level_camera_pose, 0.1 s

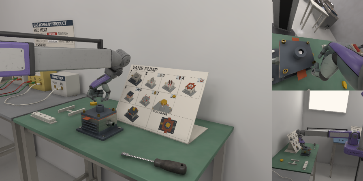R -176 301 961, 0 100 1, -99 0 -13, 4, tips 18 31 104, 18 64 104, 7 36 86, -9 31 78, -18 32 70. Base. Camera 1235, 0 25 97, 100 1 0
R456575490500600501401500487004t500500500i500500500m500500500r500500500l500500500 B500500500

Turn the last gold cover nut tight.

R456576490501600501401501485004t499500499l500500499
